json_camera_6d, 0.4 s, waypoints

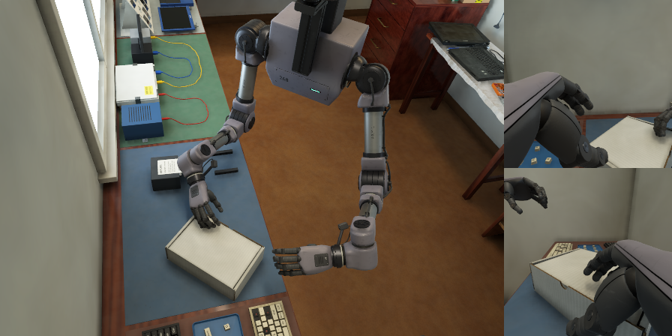R -122 171 1350, 54 77 34, -13 48 -87, 69, tips 15 5 125, 24 89 126, 5 89 126, -15 89 121, -37 88 109. L 97 249 1118, -70 13 70, 71 1 71, 60, tips 15 -9 125, 24 -84 126, 5 -84 125, -14 -84 121, -36 -84 110. Base. Camera 1989, 7 -66 -75
{"right": {"position": [-0.122, 0.171, 1.350], "rotation": [0.834, -0.424, -0.353, -0.126, 0.476, -0.870], "gripper": 0.069, "thumb": [0.015, 0.005, 0.125], "index": [0.024, 0.089, 0.126], "middle": [0.005, 0.089, 0.126], "ring": [-0.015, 0.089, 0.121], "little": [-0.037, 0.088, 0.109]}, "left": {"position": [0.097, 0.249, 1.118], "rotation": [-0.086, -0.992, 0.096, 0.708, 0.007, 0.706], "gripper": 0.060, "thumb": [0.015, -0.009, 0.125], "index": [0.024, -0.084, 0.126], "middle": [0.005, -0.084, 0.125], "ring": [-0.014, -0.084, 0.121], "little": [-0.036, -0.084, 0.110]}, "base": [0.000, 0.000, 0.000]}

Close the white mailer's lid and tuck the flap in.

{"right": {"position": [-0.117, 0.147, 1.341], "rotation": [0.830, -0.425, -0.361, -0.129, 0.483, -0.866], "gripper": 0.069, "thumb": [0.015, 0.005, 0.125], "index": [0.025, 0.089, 0.126], "middle": [0.005, 0.089, 0.126], "ring": [-0.014, 0.089, 0.122], "little": [-0.037, 0.090, 0.108]}, "left": {"position": [0.098, 0.249, 1.119], "rotation": [-0.086, -0.992, 0.096, 0.708, 0.007, 0.706], "gripper": 0.059, "thumb": [0.015, -0.010, 0.124], "index": [0.024, -0.084, 0.126], "middle": [0.005, -0.084, 0.125], "ring": [-0.014, -0.084, 0.121], "little": [-0.036, -0.084, 0.110]}, "base": [0.000, 0.000, 0.000]}
